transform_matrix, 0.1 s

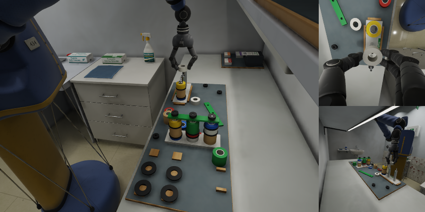R 816 56 193, -1 -1 -100, -91 41 0, 42, tips 0 -33 176, 15 32 178, -15 31 178. Camera 561 -896 600, 9 82 -56, 98 -16 -8
matrix: -0.411 -0.912 -0.006 0.816 -0.912 0.411 -0.007 0.056 0.009 0.003 -1.000 0.193; gripper: 0.042; thumb: 0.000 -0.033 0.176; index: 0.015 0.032 0.178; middle: -0.015 0.031 0.178

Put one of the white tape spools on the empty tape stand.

matrix: -0.411 -0.911 -0.007 0.816 -0.911 0.411 -0.007 0.058 0.009 0.004 -1.000 0.176; gripper: 0.027; thumb: 0.000 -0.021 0.173; index: 0.015 0.023 0.176; middle: -0.015 0.023 0.175
